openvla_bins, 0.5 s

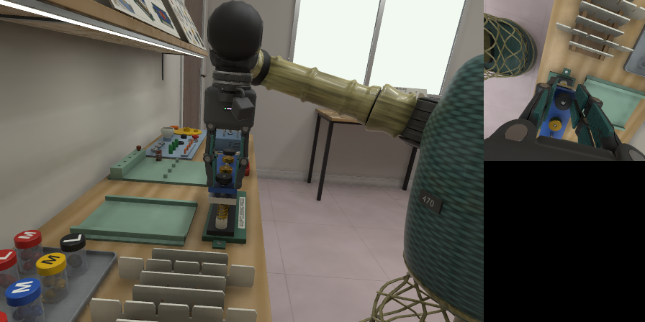R -29 21 516, -8 95 30, -100 -8 -2, 34. Base. Camera 315, 7 -95 -30

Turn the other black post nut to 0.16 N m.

119 119 151 128 128 128 73 128 128 128
